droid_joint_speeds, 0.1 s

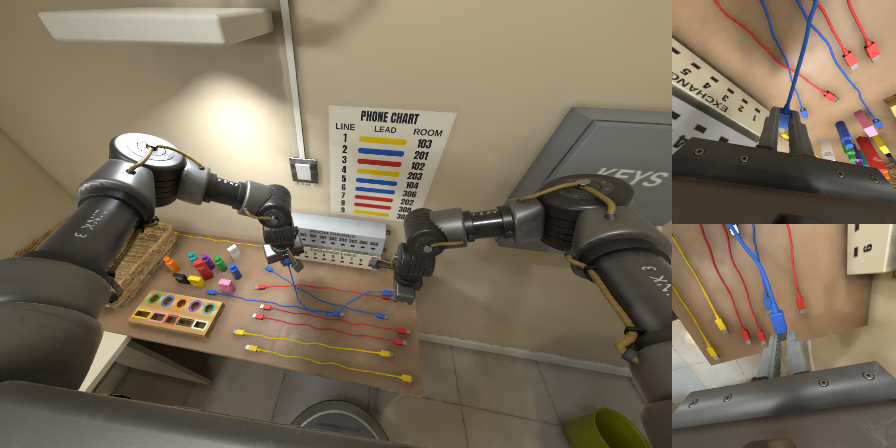R joints 87 17 -115 106 -66 -16 91, 471 -131 946, 11 0 -99, 99 -5 11, 10. L joints 92 22 -124 98 -60 -16 15, 543 226 947, 20 11 -97, -50 86 0, 14. Torso joints 876. Base. Camera 130 10 1573, 69 9 -72, 12 -99 0

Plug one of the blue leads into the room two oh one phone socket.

[0.07, 0.08, 0.01, 0.31, -0.08, -0.06, 0.21, 1.00, 0.09, -0.16, 0.03, 0.12, 0.06, 0.09, -0.44, 1.00, 0.004, 0.000, 0.000, 0.00]
